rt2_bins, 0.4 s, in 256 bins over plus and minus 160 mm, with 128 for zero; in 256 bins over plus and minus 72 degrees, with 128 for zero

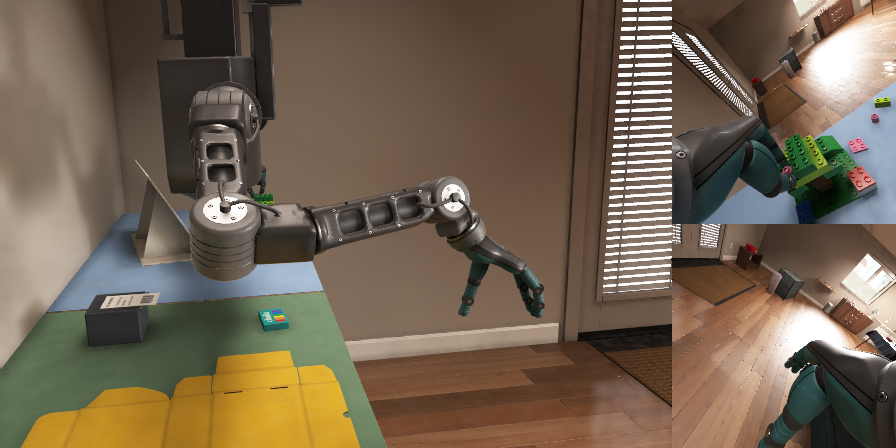R 506 -406 926, 0 0 -100, 100 0 0, 96, tips 15 -12 123, 21 106 124, 4 106 125, -13 107 122. L 12 748 924, 8 -1 -100, -99 -7 -8, 3, tips 17 -33 124, 16 -58 126, 7 -45 63, -10 -43 56. Base. Camera 193 -1439 1334, 4 97 -23, 100 -5 -3

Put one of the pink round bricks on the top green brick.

0 128 128 128 128 128 128 0 128 128 128 128 128 128 128 128 128 128 128 128 127 129 132 128 128 128 255 128 130 128 128 126 129 128 128 128 128 128 128 128 128 128
